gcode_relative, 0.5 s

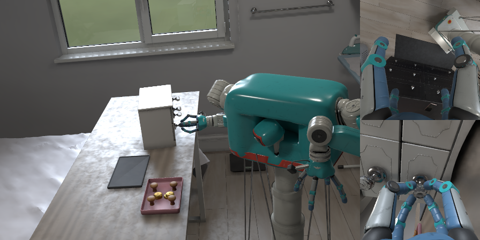R -198 -670 83, 63 -78 0, 45 36 -82, 23, tips 0 -18 123, 18 0 123, 0 19 123, -19 0 123. L 371 257 272, -1 2 -100, 0 -100 -2, 126, tips 0 73 123, 73 0 123, 0 -73 123, -73 0 123. Base. Camera 1484 622 1065, -72 -56 -41, -57 81 -11

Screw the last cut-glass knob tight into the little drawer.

T1 G91 G1 X-1.6 Y2.2 Z0.1 A-49.5 B42.9 C-20.5 S36.0
T1 M100 (thumb) 0.0 -6.4 0.3
T1 M100 (index) 6.0 0.0 0.2
T1 M100 (middle) 0.0 4.8 0.3
T1 M100 (ring) -4.8 0.0 0.2
